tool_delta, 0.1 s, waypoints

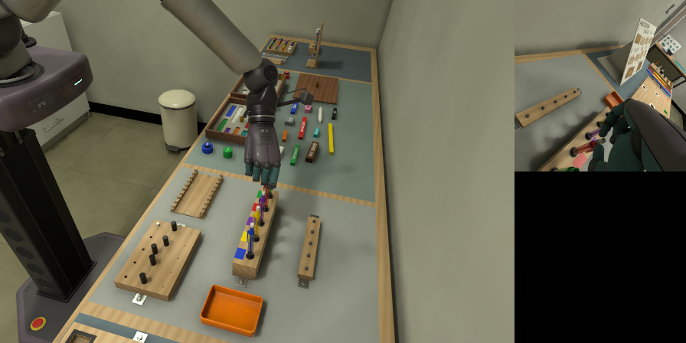R 51 509 568, 0 100 0, 11 0 -99, 5, tips 18 32 106, 18 59 107, 7 44 68, -10 41 61, -21 40 55. Base. Camera 649, 3 64 77, 100 -5 0

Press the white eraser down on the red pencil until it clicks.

R497500489499500499501t500501501i499502500m500500502r500499503l500500502 B500499500
